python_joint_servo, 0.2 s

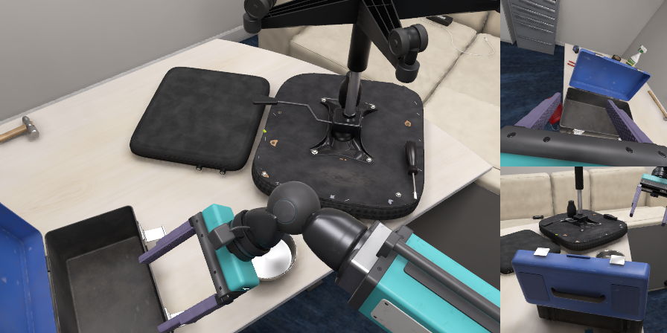R joints -18 98 9 42 -65 107, 627 364 358, 30 74 -60, 95 -21 22, 104. Torso joints 685. Camera 239 413 1070, 56 -33 -76, -54 -84 -3
arm.servo_j([-0.321, 1.711, 0.009, 0.738, -1.128, 1.873])
arm.gripper.move(0.104)
torso.move(0.685)

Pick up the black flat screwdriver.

arm.servo_j([-0.277, 1.689, 0.007, 0.610, -1.136, 1.776])
arm.gripper.move(0.095)
